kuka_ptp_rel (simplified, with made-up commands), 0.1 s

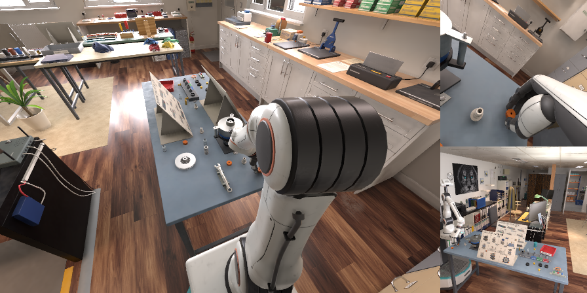R joints 19 1 136 -69 51 99, 418 -247 27, 0 -1 -100, 1 -100 1, 16, tips 21 46 177, 34 83 179, 9 83 178, -14 61 79, -31 60 72. Torso joints 460. Base. Head -22 45. Camera 16 125 689, 66 -27 -71, -37 -93 0

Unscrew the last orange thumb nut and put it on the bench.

PTP_REL {A1 -0.03, A2 0.15, A3 0.05, A4 -0.13, A5 -0.11, A6 0.29}
GRIP(0.9)
